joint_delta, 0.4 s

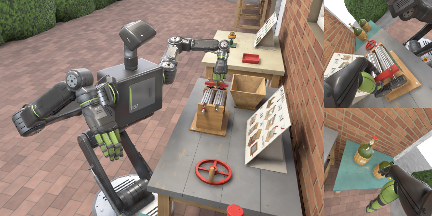R joints 119 79 -75 106 -90 97 -154, 401 -400 368, 0 0 -100, 100 0 0, 96, tips 15 -12 123, 21 106 124, 4 106 125, -13 107 122, -28 104 102. L joints 75 130 -74 97 138 -93 -90, 137 546 207, 2 0 -100, -50 87 -1, 6, tips 16 -32 124, 15 -61 125, 7 -45 62, -10 -43 56, -22 -41 51. Torso joints 312. Base. Camera 1046 -801 925, -62 61 -49, 69 72 2

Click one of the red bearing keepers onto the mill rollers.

Rt500500500 L508491473493490508478494t502481494i502518494m500500501r500500500l501501500 B500500500
